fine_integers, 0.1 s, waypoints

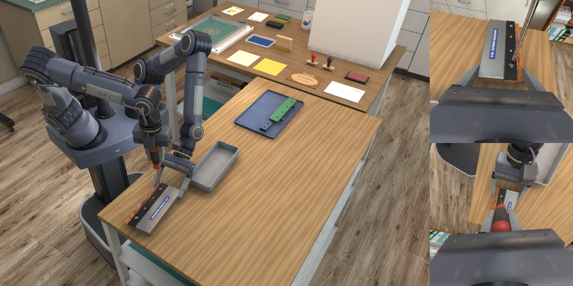R 490 -103 184, 0 1 -100, 81 58 0, 29. L 504 -81 23, 26 -78 -58, -95 -31 0, 96. Camera 1221 -571 996, -53 53 -66, 71 71 1
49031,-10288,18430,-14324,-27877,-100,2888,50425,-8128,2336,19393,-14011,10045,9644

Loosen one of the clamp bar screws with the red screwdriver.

49038,-10262,18378,-23533,-20835,-96,0,50385,-8062,2374,19280,-13937,10156,8743
